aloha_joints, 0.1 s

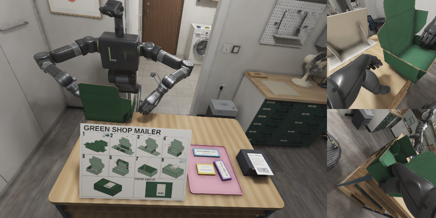R joints 78 47 -80 97 103 -58 -60, 489 -123 884, 22 4 -97, -14 99 0, 7, tips 15 48 121, 20 72 124, 4 69 124, -12 68 120, -27 74 109. L joints 70 64 -65 99 101 -48 8, 514 226 946, -10 -44 -89, -90 42 -11, 70, tips 15 -4 125, 21 -89 126, 4 -89 125, -13 -90 122, -28 -92 108. Torso joints 263. Base. Camera 1321 270 1564, -79 8 -61, 2 99 10
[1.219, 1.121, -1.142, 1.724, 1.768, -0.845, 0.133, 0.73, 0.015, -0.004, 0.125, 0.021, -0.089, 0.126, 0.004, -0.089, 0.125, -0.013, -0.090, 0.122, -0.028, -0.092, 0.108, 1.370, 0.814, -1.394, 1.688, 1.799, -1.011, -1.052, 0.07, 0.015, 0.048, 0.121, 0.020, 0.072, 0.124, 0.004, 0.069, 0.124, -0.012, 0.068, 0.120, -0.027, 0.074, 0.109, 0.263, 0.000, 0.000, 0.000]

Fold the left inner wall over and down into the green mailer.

[1.211, 1.133, -1.115, 1.726, 1.817, -0.896, -0.065, 0.73, 0.015, -0.005, 0.124, 0.021, -0.089, 0.125, 0.004, -0.089, 0.125, -0.013, -0.090, 0.122, -0.028, -0.092, 0.108, 1.370, 0.814, -1.394, 1.689, 1.798, -1.011, -1.051, 0.00, 0.018, 0.061, 0.115, 0.020, 0.063, 0.123, 0.004, 0.065, 0.123, -0.012, 0.069, 0.120, -0.027, 0.074, 0.109, 0.263, 0.000, 0.000, 0.000]
